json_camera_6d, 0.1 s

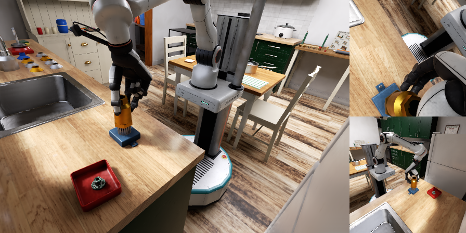R -178 -32 606, -19 96 22, 29 -16 94, 58, tips 10 26 176, 36 105 178, 9 106 178, -14 61 79, -31 60 72. Base. Camera 449, 7 -83 -55
{"arm": {"position": [-0.178, -0.032, 0.606], "rotation": [-0.939, -0.241, 0.246, 0.289, -0.163, 0.943], "gripper": 0.058, "thumb": [0.010, 0.026, 0.176], "index": [0.036, 0.105, 0.178], "middle": [0.009, 0.106, 0.178], "ring": [-0.014, 0.061, 0.079], "little": [-0.031, 0.060, 0.072]}, "base": [0.000, 0.000, 0.000]}

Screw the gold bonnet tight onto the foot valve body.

{"arm": {"position": [-0.178, -0.038, 0.601], "rotation": [-0.938, -0.239, 0.250, 0.291, -0.156, 0.944], "gripper": 0.072, "thumb": [0.017, 0.017, 0.176], "index": [0.035, 0.114, 0.178], "middle": [0.009, 0.116, 0.178], "ring": [-0.014, 0.058, 0.085], "little": [-0.030, 0.057, 0.076]}, "base": [0.000, 0.000, 0.001]}
